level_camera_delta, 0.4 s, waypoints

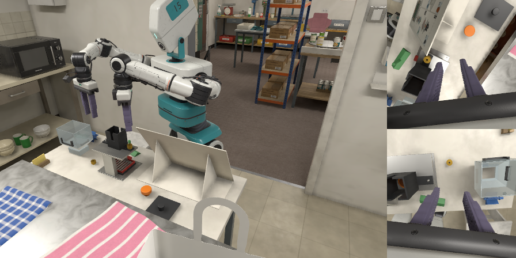R -495 543 1140, 0 100 0, -78 0 62, 50. L -265 507 946, 0 100 1, 15 1 -99, 36. Base. Camera 810, 0 48 88, 100 0 0

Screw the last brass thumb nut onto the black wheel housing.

R470649476500535499500 L522487474500500500500 B500500500
